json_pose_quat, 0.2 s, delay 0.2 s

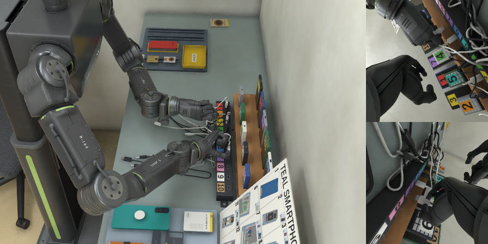R 550 -67 71, 93 4 -36, -2 100 6, 4, tips 15 27 90, 15 50 92, 6 37 53, -8 34 48, -18 35 43. L 485 45 139, 79 60 -14, -61 77 -18, 13, tips 14 -22 90, 14 -57 91, 5 -36 62, -8 -34 56, -18 -33 50. Base. Camera 492 -991 1109, -7 70 -71, 99 11 0
{"right": {"position": [0.550, -0.067, 0.071], "rotation": [0.564, 0.009, 0.825, 0.030], "gripper": 0.004, "thumb": [0.015, 0.027, 0.090], "index": [0.015, 0.050, 0.092], "middle": [0.006, 0.037, 0.053], "ring": [-0.008, 0.034, 0.048], "little": [-0.018, 0.035, 0.043]}, "left": {"position": [0.485, 0.045, 0.139], "rotation": [0.638, -0.304, 0.691, 0.152], "gripper": 0.013, "thumb": [0.014, -0.022, 0.090], "index": [0.014, -0.057, 0.091], "middle": [0.005, -0.036, 0.062], "ring": [-0.008, -0.034, 0.056], "little": [-0.018, -0.033, 0.050]}, "base": [0.000, 0.000, 0.000]}

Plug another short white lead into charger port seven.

{"right": {"position": [0.550, -0.067, 0.066], "rotation": [0.570, 0.033, 0.821, -0.016], "gripper": 0.000, "thumb": [0.016, 0.033, 0.088], "index": [0.016, 0.045, 0.089], "ring": [-0.008, 0.035, 0.047], "little": [-0.017, 0.034, 0.044]}, "left": {"thumb": [0.014, -0.021, 0.090], "index": [0.015, -0.058, 0.091], "middle": [0.005, -0.037, 0.062], "ring": [-0.009, -0.034, 0.056], "little": [-0.017, -0.033, 0.050]}}
